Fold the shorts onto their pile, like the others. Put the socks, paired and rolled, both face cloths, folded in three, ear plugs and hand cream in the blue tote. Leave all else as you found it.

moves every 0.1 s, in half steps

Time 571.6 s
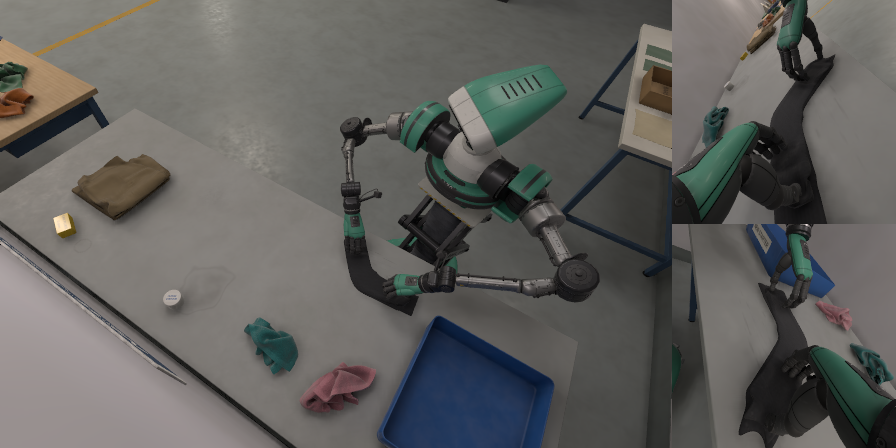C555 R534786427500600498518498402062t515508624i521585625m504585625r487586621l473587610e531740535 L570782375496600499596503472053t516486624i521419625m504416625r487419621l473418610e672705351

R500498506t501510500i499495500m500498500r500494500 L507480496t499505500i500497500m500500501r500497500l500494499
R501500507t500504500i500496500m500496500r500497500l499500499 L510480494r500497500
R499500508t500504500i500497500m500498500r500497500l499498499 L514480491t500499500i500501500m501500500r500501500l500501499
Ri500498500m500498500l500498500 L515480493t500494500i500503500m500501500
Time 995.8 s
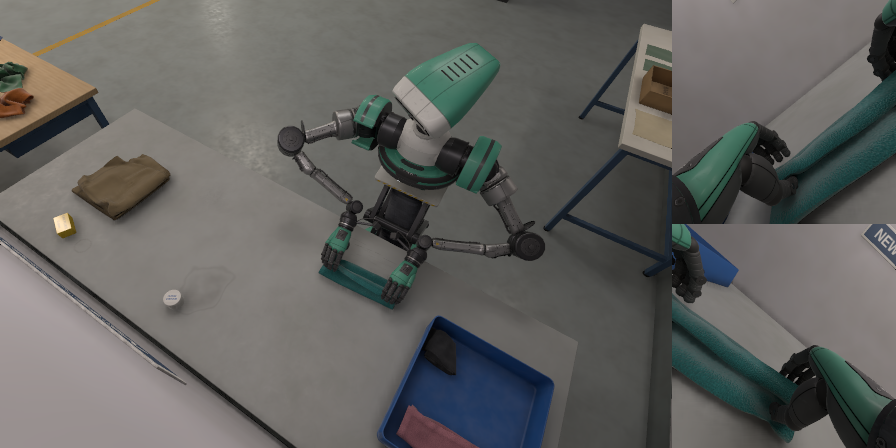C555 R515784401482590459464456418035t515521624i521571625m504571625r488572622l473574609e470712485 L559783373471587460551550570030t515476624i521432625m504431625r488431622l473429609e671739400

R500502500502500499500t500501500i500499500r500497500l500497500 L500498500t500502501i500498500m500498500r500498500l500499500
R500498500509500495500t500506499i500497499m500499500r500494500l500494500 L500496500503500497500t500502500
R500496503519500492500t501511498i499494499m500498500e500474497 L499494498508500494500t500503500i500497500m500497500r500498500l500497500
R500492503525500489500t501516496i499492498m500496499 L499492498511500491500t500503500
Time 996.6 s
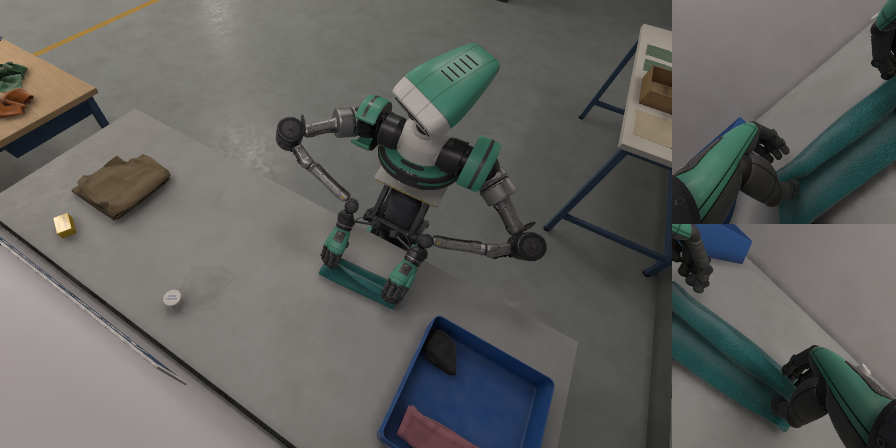C555 R516783404494599487460486410028t515526624i521569625m504569625r488569622l473572609e470704485 L560780373479594471555535576040t515481625i521426625m504426626r488425622l473423609e669736397

R506494510522500489500t500494501i500503500m500502500r500503500l500503500 L505488506510500494500t500502500i500497500m500497500r500497500l500497500
R507494512521500490500e502480499 L506486508510500494500t500503500i500497500m500497500r500497500l500497500
R507494515519500492500t500498500i500502500m500502500r500502500l500502500e502480499 L506486510509500492500i500497500m500497500
R509494516516500494500e500484500 L506486510509500492500t500504500i500496500m500496500r500496500l500496500
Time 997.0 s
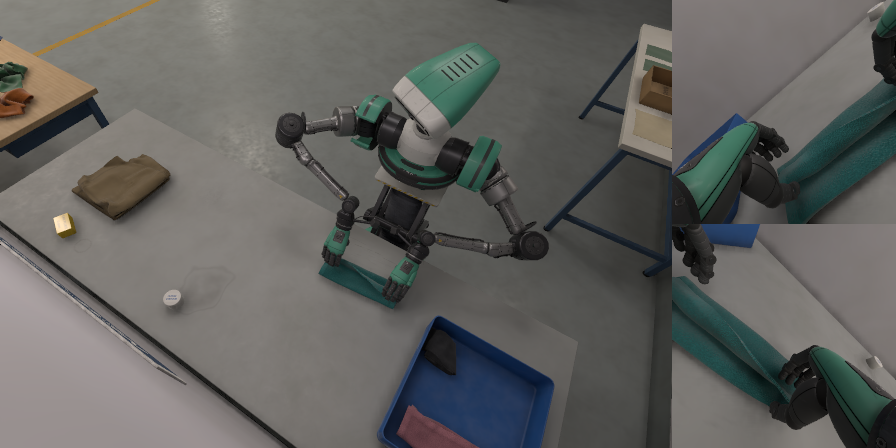C555 R517782407501600502459502409034t515522625i521571625m504571625r488572622l473574609e470700485 L561778375484596478557527578046t515484625i521422625m504422626r488422622l473420609e669734396

R507498518512500495500t500498500i500502500m500502500e502492499 L504488507509500492500l500497500
R507496515507500496500r500501500 L503488503508500494500t500504500i500497500m500497500r500496500l500496500
R506498516506500498500t500498500i500502500m500502500r500502500l500502500 L503490503510500494500i500497500m500498500
R506494513m500501500r500501500 L503486503510500494500t500503500i500497500m500497500r500497500l500497500
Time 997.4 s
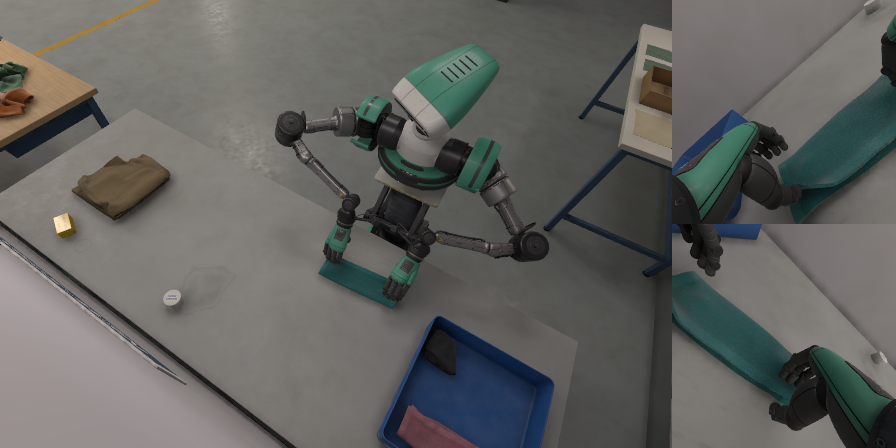C555 R519781410503600507459508409038t515521625i521573625m504573625r488574622l473576609e470698485 L562775376489598485558518579054t515488625i521418626m504419626r488418622l473415609e668733394

R506498513502500499500t500498500i500502500m500501500r500502500 L503490503508500494500t500503500i500497500m500497500r500497500l500498500
R505498512502500499500m500501500 L501492502506500495500t500503500m500497500l500498500
L500494500505500496500i500498500e496490495
Li500499500
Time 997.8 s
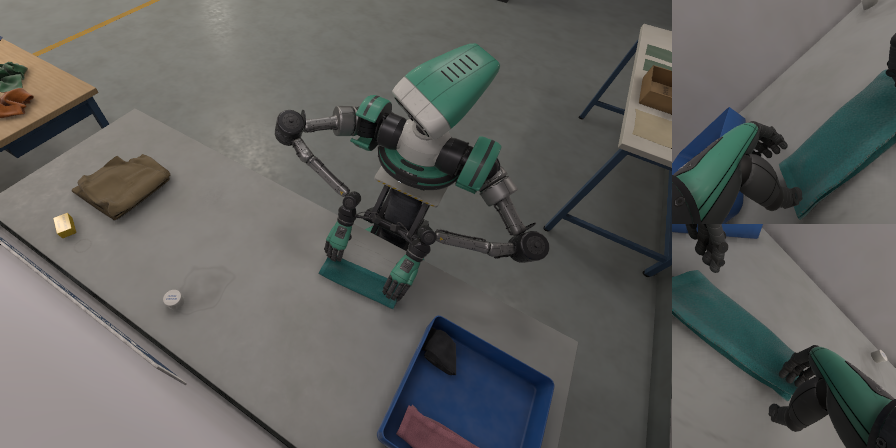C555 R520781412504600508459509409040t515519625i521575625m504574625r488575622l473576609e470698486 L562774377492599489558513580060t514491625i521416626m504416626r487415622l473413609e667732393

R501500502
hold
hold
R499498496498500501500t500498500i500501500m500502500r500501500l500502500 L502504506502500499500m500501500r500501500l500501500
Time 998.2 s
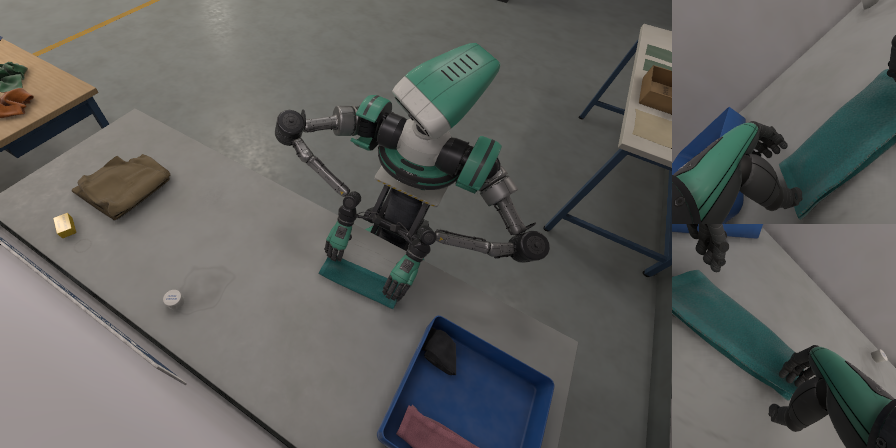C555 R520781412504600508459509409040t515519625i521575625m504575625r488575622l473576609e470698486 L562774377492599489558513580060t514491625i521416626m504415626r487415622l473413609e667731393

R499498493494500502500i500502500r500502500l500503500 L506510513t501495500i500503500m500502500r500502500l500502500
R499500490491500505500t500497500i500503500m500503500r500503500l500503500 L507516518503500497500t501499500i500502500l500502500
R501502489491500505500 L508518519503500497500t500498500r500502500l500502500
R501502489490500503500t501497500i500503500m500503500r500503500l500503500 L507520520506500498500t500492499i500505499m500504499
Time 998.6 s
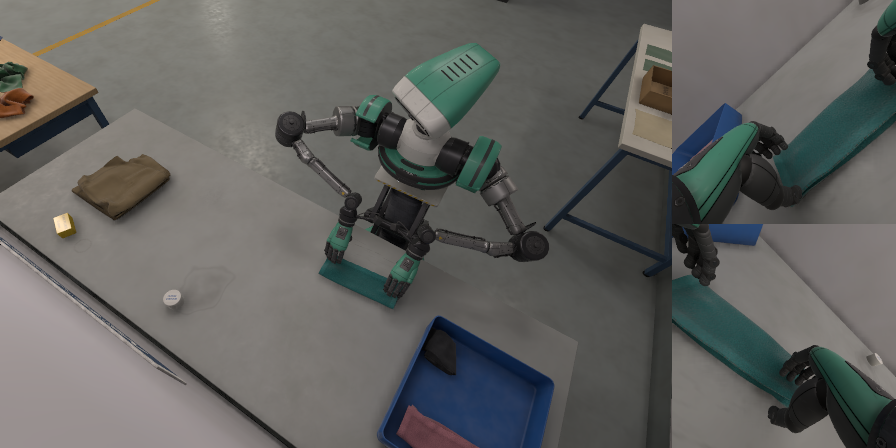C555 R520781410501600502459502409046t514516625i521578625m504578625r488578622l473580610e470699485 L564778381494599492559510580056t515488625i521418625m504417626r488417622l473416609e667732394

R501500489490500503500 L508520519t500500499i500501500m500501500r500502500l500502500
R499500490491500505500t500497500i500503500m500503500r500503500l500503500 L507518515503500497500t500495499i500503500m500503500r500502500
R499502493493500504500t500498500i500501500m500501500r500501500 L505518509t500502500i500500501m500501500
R499504496i500501500 L501516504
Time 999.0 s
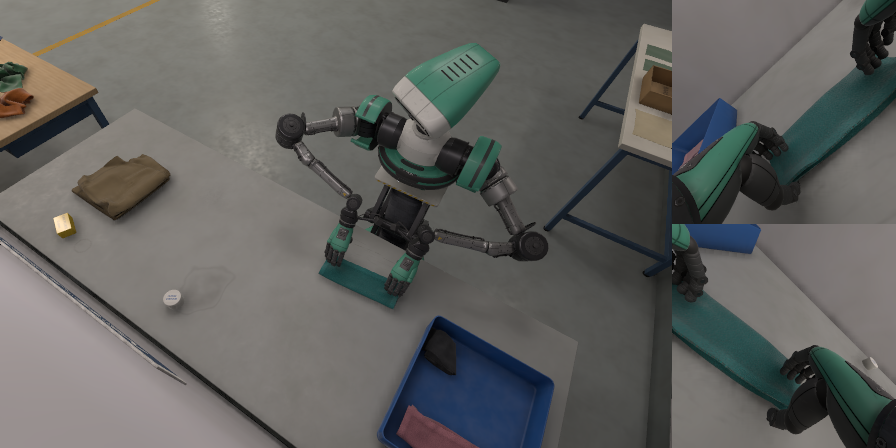C555 R519781408498600496459496409052t515513625i521580625m504580625r487581622l473583610e470700485 L565782383496600494559508581049t515485624i521420626m504420625r488419622l473417609e668733395

R499508498496500501500 L500514503
R499512498l500499500 L500512500
R499514498498500501500t500501500i500499500 L500514500i500500499
R499516498498500501500 L500514500
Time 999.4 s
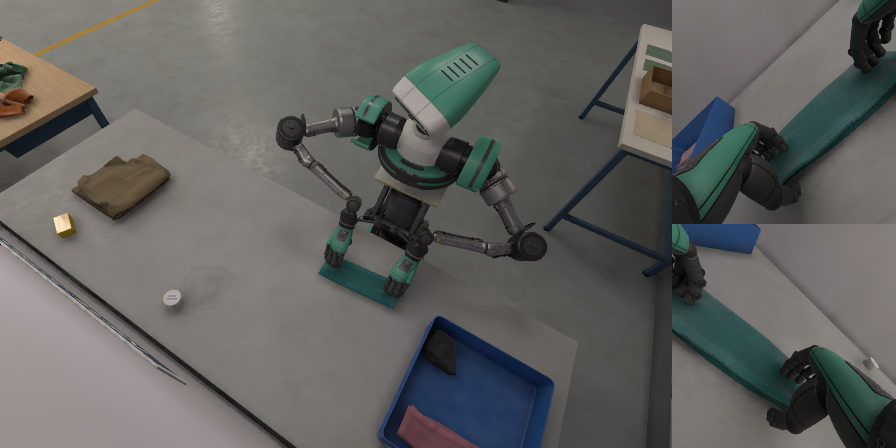C555 R519784407497600494459494409052t515514625i521580625m504580625r487581622l473582610e470702484 L565785384496600494559508581050t515486624i521421625m504420625r488419622l473417609e668735395

R499518498r500499500 L500512500r500501500l500501500
R499518498498500501500m500499500 L500510500
R500516500t500501500r500498500l499499500 L500510500i500501500
R500514500i500499500m500499500r500499500 L500508500
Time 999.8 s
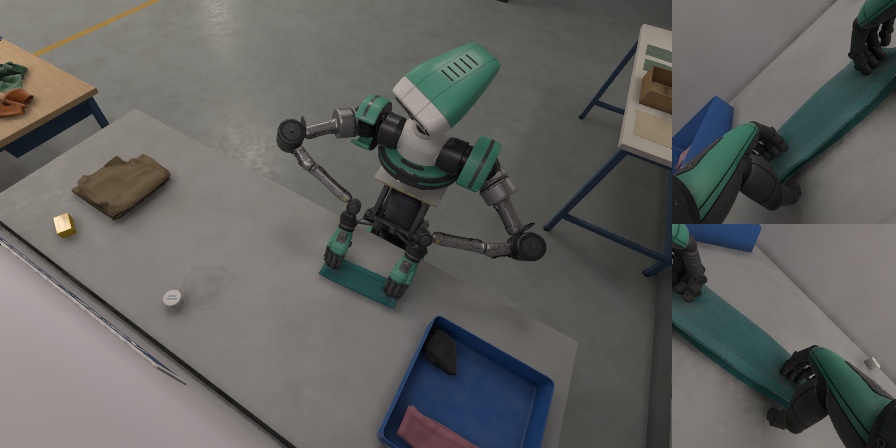C555 R519787407497600493459492409050t515514625i521579625m504580625r487579622l473582610e471704483 L565786383495600493559508581050t515486624i521421625m504421625r488420622l473418609e668735396

R500512500500500500500m500499500 L500508500
R500512500 Li500501501m500500501
R500510500502500499500
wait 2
R500510500500500500500t500502500r500496500l500496500 L499508498502500499500t500498500i500502500m500501500r500505500l500504500
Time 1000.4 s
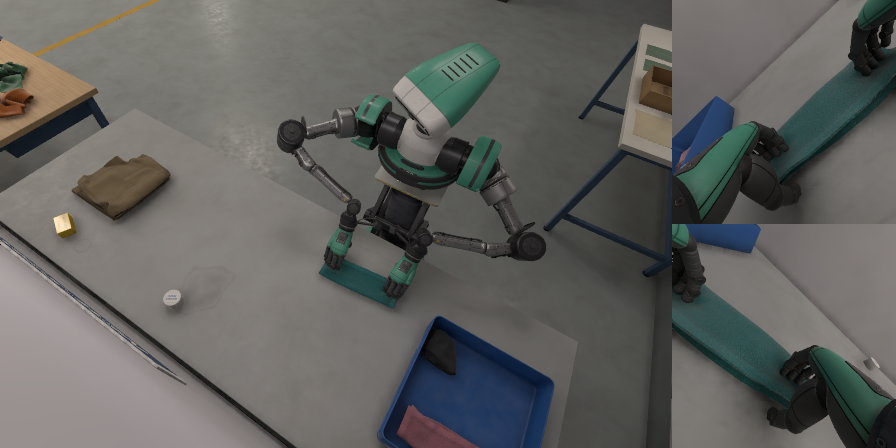C555 R519788407496600492459491409049t515514625i521579625m504579625r487579622l472581610e471705483 L565787383495600493559509581050t515486624i521421626m504421625r488420622l473418609e668735396

R499510498498500501500t500507499i500497500m500499500r500495500l500495500e500502497 L497508497500500500500t500493500i500504500m500502500r500507500l500507500
R497510497496500501500t501513499i500494500m500498500e502500496 L497508497498500501500t500496500m500504500r500503500l500503500
R496510495496500501500m500497500r500497500l500498500e502502496 L497506497t500496500i500504499m500501500r500505500l500504500
R497510497496500501500t501514498i500492499m500496500r500496500l500497500e502508499 L497506497498500501500t501491499i500507499m500503500r500505500l500504500
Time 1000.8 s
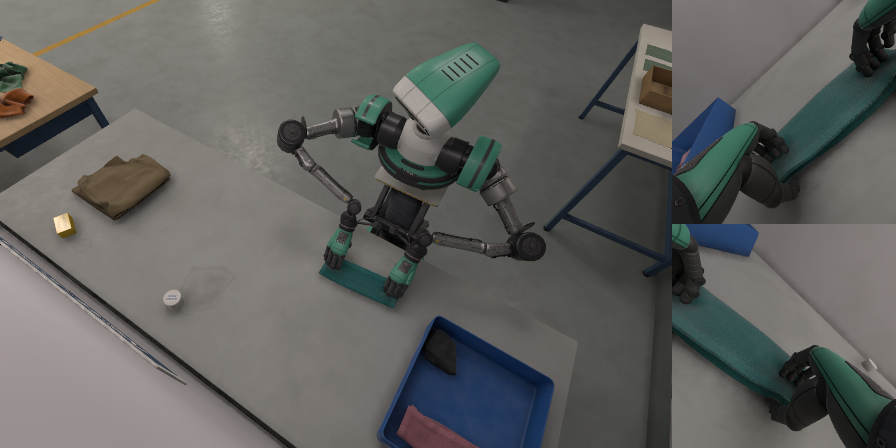C555 R519788406495599488460487409036t516524624i521575625m504576624r487574622l472576610e471705483 L564787383494599491558511580042t515481624i521425626m504424625r488425622l473424609e668736396

R497508497496500501500t501513497i500490499m500494500r500495500l500495500 L498506494t501490499i500507499m500503500
R497508497497500503500t501511497i500490499m500495500r500495500l500495500 L499506496498500501500t501486497i500509499m500504500r500504500l500504500
R497508497497500503500t500508498i500491499m500495500r500495500l500495500 L497506497497500503500t501487497i500510499m500505500r500504500l500504500
R497508497496500501500t500505499i500492499m500495500r500495500l500495500 L497506497497500503500i500509499m500505500r500505500l500505500
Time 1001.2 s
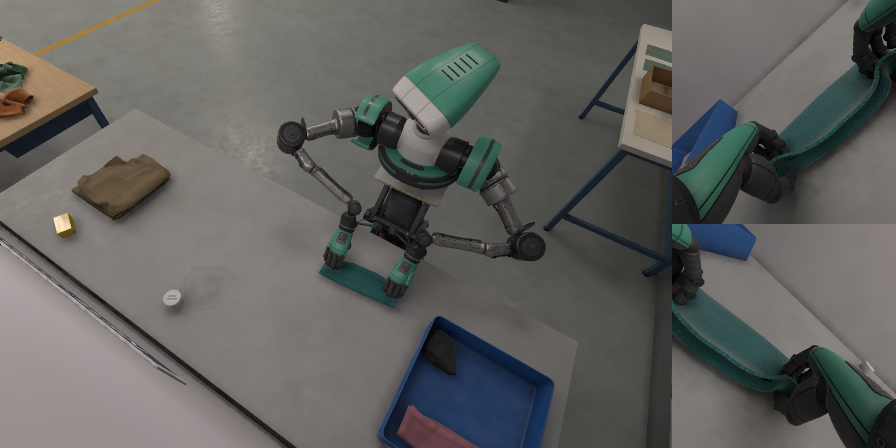C555 R518788405493599484460483410016t517537621i521567625m504569624r487568622l472571610e471706482 L564787382492599488558515580021t517467622i521432625m504430624r488431622l473429609e668736396

R497508497496500501500t500504500i500493499m500496500r500496500l500496500 L497506497497500503500t500493499i500508499m500505500r500505500l500504500
R497508497497500503500t500504499i500493498m500496500r500496500l500496500 L497506497497500503500t500495499i500507499m500504500r500505500l500504500
R497506497497500503500t500504499m500497500r500496500l500496500 L497506497497500503500t500495499i500507499m500504500r500504500l500504500
R497506497t500505499i500494499m500497500 L499506496497500503500t500495499m500504500r500504500l500504500
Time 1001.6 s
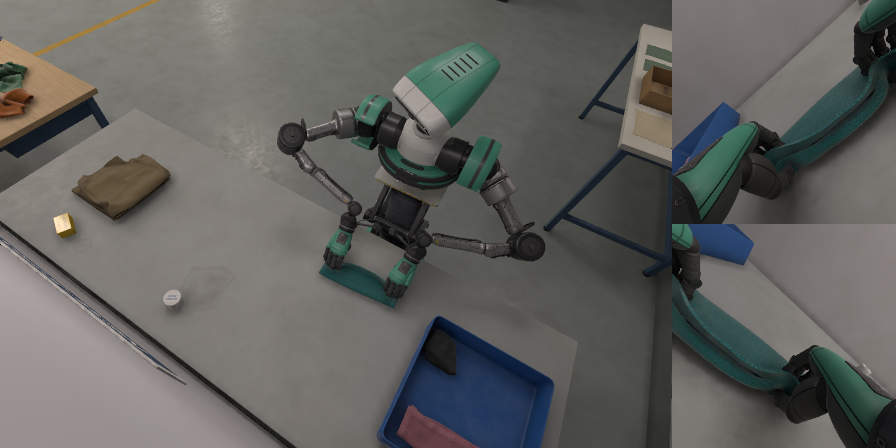C555 R518788404491598480460478411009t517540621i521563624m504564624r487563622l472565610e471707482 L563787381489598485558519579009t517461621i521438624m504436624r487437622l473435609e668737397

R497506497497500500500r500498500 L497506497497500503500i500506499r500504500l500504500
R496506495497500500500t500505499i500494499m500498500r500498500l500498500 L497506497t500494498i499506498m500503499r500504500l500503500
R497506497498500501500t500506498m500497500r500498500l500498500 L497506497498500501500i499507498m500503499l500503500
R497506497498500501500i500494498r500498500l500498500 Lt500493498
